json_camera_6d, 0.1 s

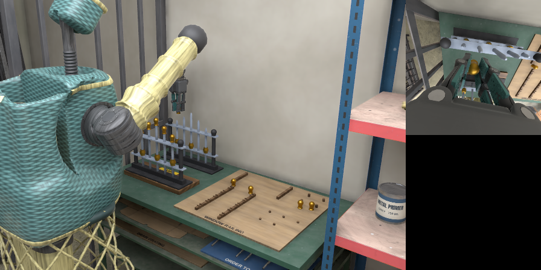R -127 -142 2247, -1 95 32, 67 24 -70, 20. Base. Camera 915, 0 -94 -33
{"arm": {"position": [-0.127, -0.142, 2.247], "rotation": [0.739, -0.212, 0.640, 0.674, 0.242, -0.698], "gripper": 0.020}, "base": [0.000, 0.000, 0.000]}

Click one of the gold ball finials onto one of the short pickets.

{"arm": {"position": [-0.137, -0.129, 2.281], "rotation": [0.667, -0.243, 0.705, 0.745, 0.223, -0.628], "gripper": 0.000}, "base": [0.000, 0.000, 0.000]}
